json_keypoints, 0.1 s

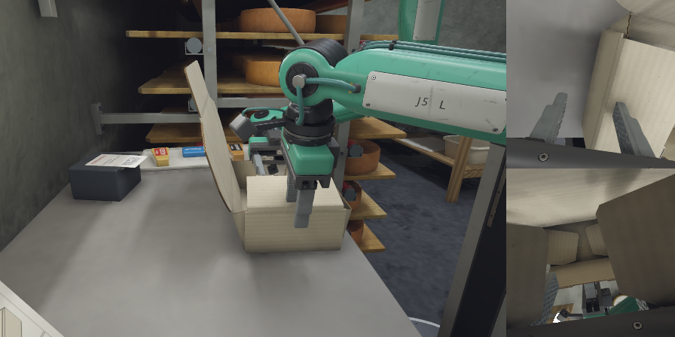R 426 -124 77, 11 96 -24, -99 11 -2, 74. L 467 56 97, -3 -19 -98, -16 -97 19, 52. Base. Camera 656 483 337, -25 -90 -36, -97 26 1
{"right": {"points": [412.7, -239.3, 105.6, 473.0, -129.0, 77.5, 379.8, -118.4, 75.8]}, "left": {"points": [470.4, 78.3, 215.1, 461.8, 21.0, 104.1, 473.0, 90.5, 90.5]}, "base": [0.0, 0.0, 0.000]}

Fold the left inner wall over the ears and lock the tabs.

{"right": {"points": [411.8, -238.8, 103.4, 472.1, -128.4, 75.7, 378.9, -117.7, 74.3]}, "left": {"points": [470.4, 74.2, 210.1, 462.3, 21.3, 96.9, 473.5, 91.1, 86.1]}, "base": [0.5, -0.1, -0.001]}
